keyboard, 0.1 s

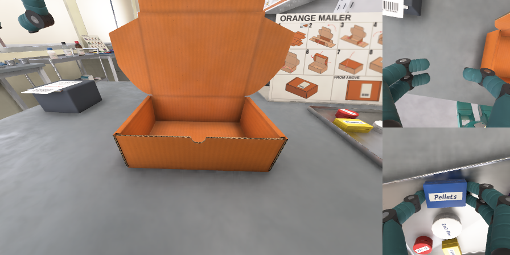R 547 168 225, 1 100 -1, -31 0 -95, 59, tips 0 -39 145, 12 37 146, -12 36 147. L -247 -10 220, -3 97 26, 100 3 1, 45, tips 0 32 130, 12 -30 130, -12 -30 130. Base. Head 0 34. Camera 189, 0 56 83, 100 0 0

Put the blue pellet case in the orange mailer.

R> x18 thumb 0 8 -2 index 0 -6 -1 middle 0 -7 -2
